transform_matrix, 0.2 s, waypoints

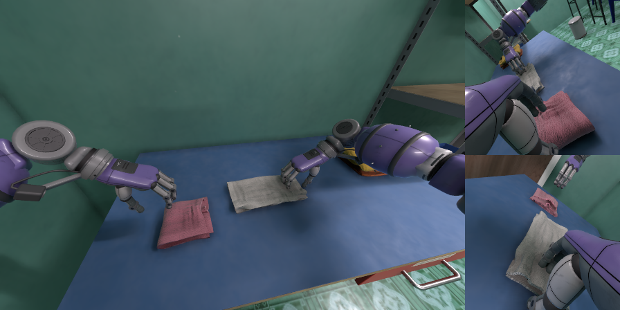R 502 -355 800, 2 11 -99, 15 98 11, 48, tips 15 15 124, 21 78 125, 4 78 126, -13 79 122. L 488 88 877, -1 -10 -99, 11 99 -11, 54, tips 15 -12 124, 22 -81 125, 4 -81 125, -13 -82 122. Base. Head -17 36. Camera 202 -26 1201, 78 -24 -58, -30 -95 0
right matrix: -0.989 0.150 0.016 0.502 0.151 0.982 0.113 -0.355 0.001 0.114 -0.993 0.800; gripper: 0.048; thumb: 0.015 0.015 0.124; index: 0.021 0.078 0.125; middle: 0.004 0.078 0.126; ring: -0.013 0.079 0.122
left matrix: -0.994 0.107 -0.013 0.488 0.108 0.989 -0.104 0.088 0.001 -0.105 -0.994 0.877; gripper: 0.054; thumb: 0.015 -0.012 0.124; index: 0.022 -0.081 0.125; middle: 0.004 -0.081 0.125; ring: -0.013 -0.082 0.122
base: 0.000 0.000 0.000
head: -0.301 0.621

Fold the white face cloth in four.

right matrix: -0.989 0.150 0.016 0.502 0.151 0.982 0.112 -0.355 0.001 0.113 -0.994 0.795; thumb: 0.015 0.015 0.125; middle: 0.004 0.078 0.125
left matrix: -0.994 0.107 -0.013 0.488 0.108 0.989 -0.104 0.088 0.002 -0.105 -0.994 0.877; index: 0.021 -0.081 0.125
